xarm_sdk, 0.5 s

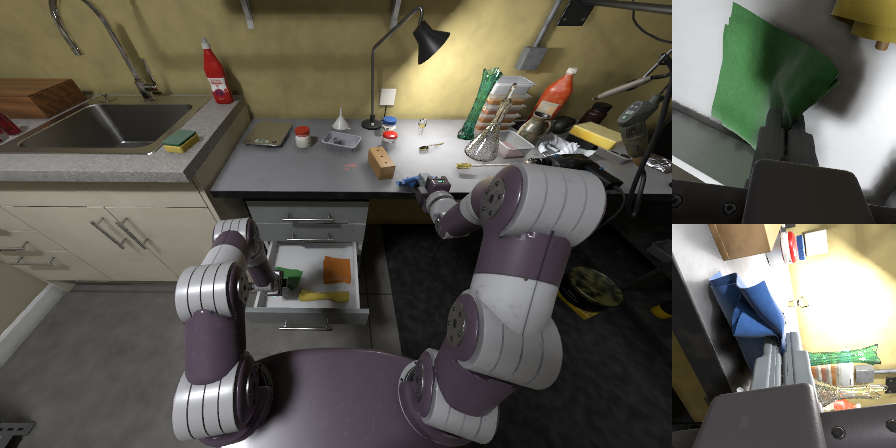R 595 -276 868, 99 1 -14, 14 0 99, 6. L 469 232 409, 41 0 -91, -91 1 -41, 6. Base. Head 0 48. Camera 21 0 1295, 67 0 -74, 0 -100 0
right.set_servo_cartesian([594.6, -275.9, 868.2, 98.1, -0.2, 90.3])
right.set_gripper_position(52)
left.set_servo_cartesian([469.3, 232.3, 409.2, -155.7, 0.0, -90.5])
left.set_gripper_position(57)
base.move(0.0, 0.0, 0.0)
head.move(-0.1, 48.0)

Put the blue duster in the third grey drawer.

right.set_servo_cartesian([594.7, -276.0, 868.2, 98.1, -0.3, 90.3])
right.set_gripper_position(0)
left.set_servo_cartesian([463.6, 234.3, 387.3, -158.3, -0.1, -90.5])
left.set_gripper_position(67)
